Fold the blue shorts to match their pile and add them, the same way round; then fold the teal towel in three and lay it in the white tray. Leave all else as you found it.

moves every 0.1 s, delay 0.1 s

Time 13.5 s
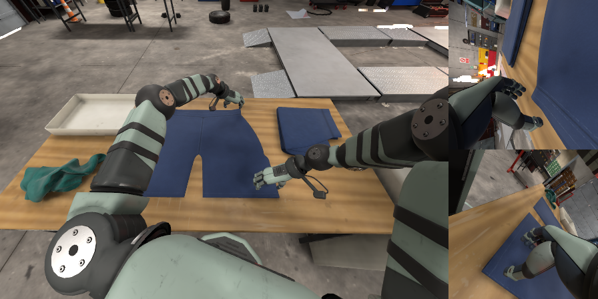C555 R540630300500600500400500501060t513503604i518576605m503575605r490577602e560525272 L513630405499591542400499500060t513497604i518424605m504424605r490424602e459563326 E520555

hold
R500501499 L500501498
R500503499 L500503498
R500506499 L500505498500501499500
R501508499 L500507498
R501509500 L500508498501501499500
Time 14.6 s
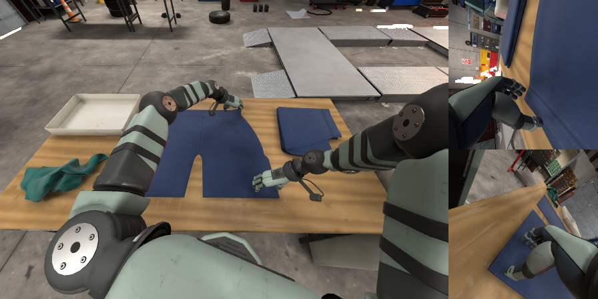C555 R541637300500600500400500501060t513503604i518576605m503575605r490577602e561530276 L513637405503591542400502502060t513497604i518424605m503424605r490424602e459569327 E520555

R500506499 L500505498
R500504499 L500503498500500499500
L500501498
hold
R501500499m500501500
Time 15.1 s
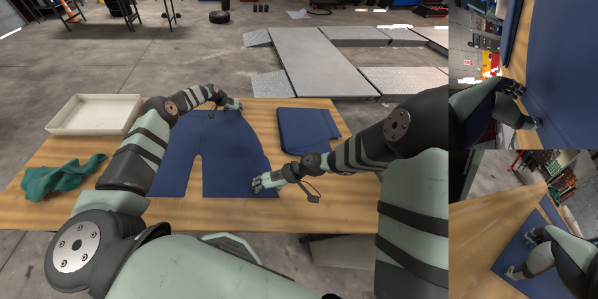C555 R541640301500600500400500501060t513503604i518576605m503575605r490577602e562532277 L513640405504591542400504502060t513497604i518424605m503424605r490424602e459572327 E520555

hold
Rt500502500i500497500m500498500r500498500 Lt500497500i500501500m500502500r500502500
R499500499t500506500i500494500m500495500r500495500 L499500498t500493500i500504500m500505500r500505500
R498501499i500494500 L498501498m500505500
R497501499t500505500i500494500m500495500r500495500 L497501498t500494500i500504500m500505500r500505500
Rt500505500i500494500m500495500r500495500 L497501498t500495500i500504500m500505500r500505500
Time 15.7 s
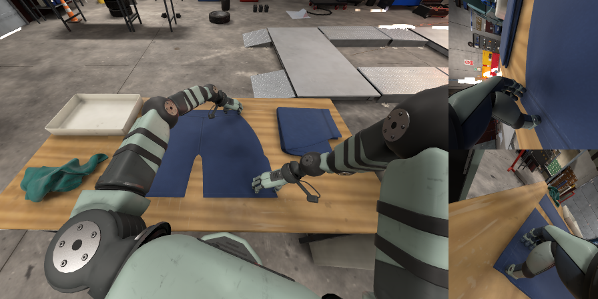C555 R540640301500600500400500501049t513508604i518569605m503571605r490571602e561532277 L512640405504591542400504502049t512491604i517428605m504430605r490429602e459572327 E520555

R498501498t500505500i500495500m500495500r500495500 L497500498t500495500i500505500m500505500r500505500
R497501499t500505500i500495500m500495500r500495500 L497500499m500505500r500505500
R497500499t500504500i500495500m500495500r500495500 L497500499t501496500i500505500m500505500r500505500
R498500499t500504500i500495500m500495500r500495500 L497500499t500496500i500505500m500505500r500505500
R498501499t500504500i500496500m500495500r500495500 L497500499t500496500i500505500m500505500r500505500
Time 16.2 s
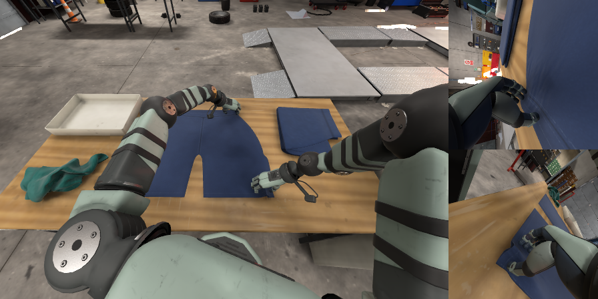C555 R539640301500600500400500501038t512514604i517563605m503565605r490564602e560532277 L511640405504591542400504502039t512486604i517432605m504438605r490436602e458571327 E520555

R498501499t500504500i500496500m500495500r500495500 L497500498t500496500i500505500m500505500r500505500
R498501498t500504500i500496500m500495500r500495500 L496500498i500505500m500505500r500505500
R498501498t500504500i500496500m500495500r500495500e506501500 L497500499t500496500i500505500m500505500r500505500
R498501499t500504500i500496500m500495500r500495500e509501499 L497500499i500505500m500505500r500505500
R498501499t500505500i500496500m500495500r500495500e507501500 L497500499t500497501i500506500m500505500r500505500
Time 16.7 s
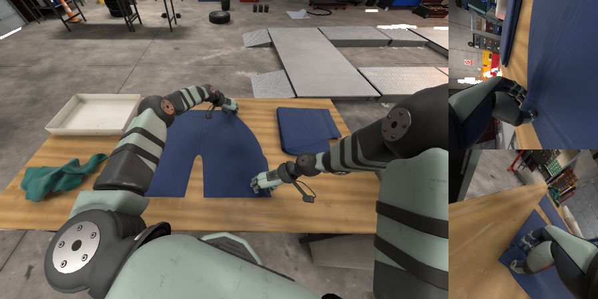C555 R537640301500600500400500501026t512519604i517556605m503558605r490555602e562532277 L509640405504591542400504502027t512481604i517438606m504446606r490445602e457571327 E520555

R498500499t500505500i500496500m500495500r500495500 L497500499t500496501i500506500m500506500r500505500
R497501499t501505500i500496500m500495500r500495500 L496501499t500496500i500506500m500506500r500505500
R497501499t501505500i500496500m500495500r500495500 L496501499t500494500i500507500m500506500r500505500
R498501499t501505500i500496500m500495500r500495500 L496501499t500494500i500507500m500506500r500505500
R498501499t500505500i501496500m500495500r500495500 L496501499t501494499i501507499m500506499r500505500
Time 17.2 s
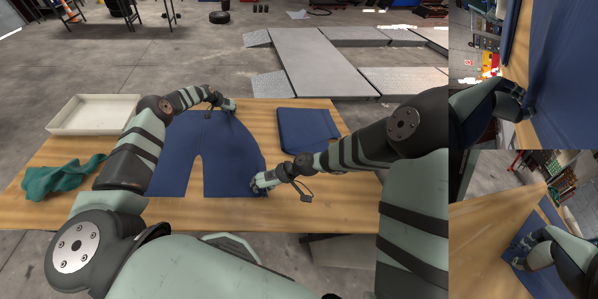C555 R536640301500600500400500501014t512524605i517551605m503552605r490548602e562532277 L508640405505591542400504502014t512476605i517445606m504453606r490452602e455571327 E520555

R497501499t500505500i501496500m500495500r500494500 L496501500t500493499i501508499m500507499r500505500
R497501498t500506500i500496500m500495500r500494500 L497501500t500493499i500507499m500507499r500505500
R498501498t500506500i500496500m500495500r500494500 L497501499i500506500m500506499r500505500
Rt500506500i500495500m501495500r500495499 Lt500499500i500506500m500506499r500506500
Rt501507500i500495500m501494500 Li500507500m500502499
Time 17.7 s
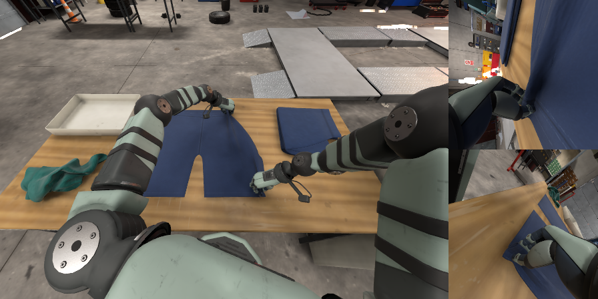C555 R535640301500600500400500501003t512530605i518545606m503545606r489540603e561531277 L507640405505591542400504502006t513473605i518452606m503458607r489459603e455570327 E520555

R500501499t501506500i500494499m500494500 Li500508498
Rt501503499i500493498m500494499 Li500508498
Rt501515496i499493498m500496498 Lt500489497i499506498m500505498
Rt503529489i498486494m501492495 L499502499t502476492i498512495m501509496
Rt505541480i497480490m501489493r500499500 Lt504465483i497519490m502512493
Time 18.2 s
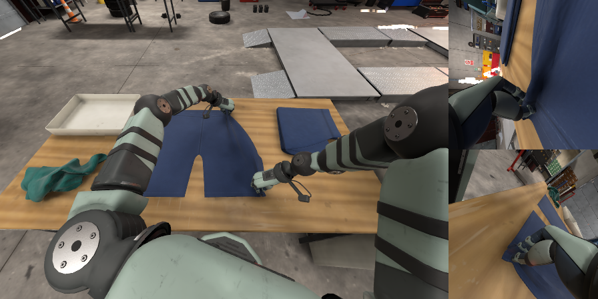C555 R534640301500600500400500501000t512530606i518543606m503543606r489539602e561531277 L507640405504591542400504502003t513474605i518458605m503459606r489462603e455570327 E520555

Rt506542477i498478488m502487493 Lt505462480i498520489m502513492
hold
hold
Lm502513493
hold
R500499498m503488493 L499500499
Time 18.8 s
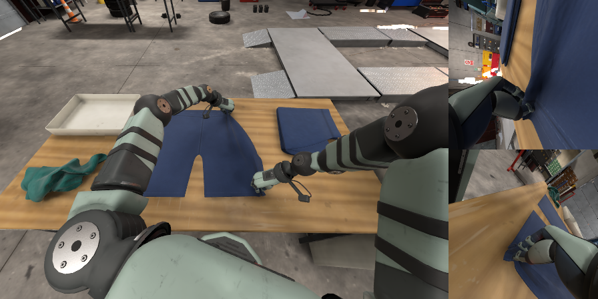C555 R534640301500600500400500501000t512532606i518544606m501543606r489539603e561531277 L507640405504591542400504502001t513471605i517457606m503459606r490462603e455570327 E520555

R499494498 L499499499
R496487499 L499496499i498522489
R494480499 L499493499
R492475498 L498490499501500500500
R490472498 L498488499
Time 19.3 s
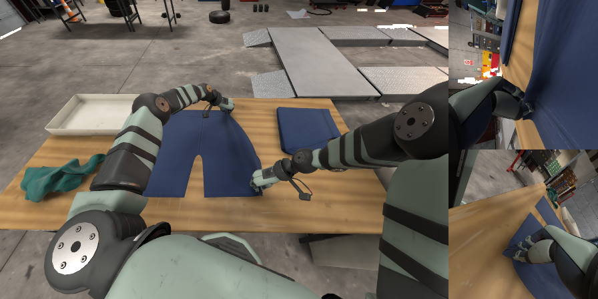C555 R532633301500600500400500501000t513532606i518544606m505544607r489540603e559525272 L506639405504591542400504502001t513471605i518457606m503459607r490462603e454568327 E520555

R489472499 L498488498t504464480
R488472500 L498488499
R486474500 L498489499
R485475499 L497489498
R483476499 L497489498
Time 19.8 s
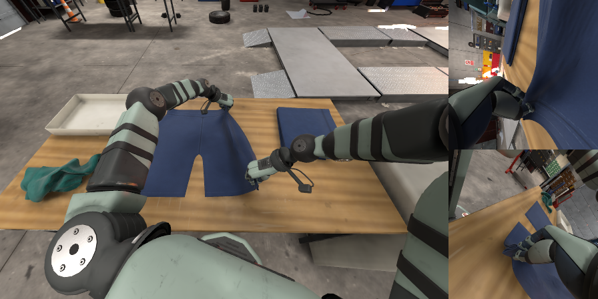C555 R525617301500600500400500501000t513532606i518544606m505544607r489539603e554516263 L505632405504590542400504503001t513471605i518457606m503459607r490462603e452563326 E520555

R481477499e502491488 L497490498
R480478500e504492489 L496490498
R479477500 L495490499
R476479499 L494490499
R474481500e496496494 L494490498
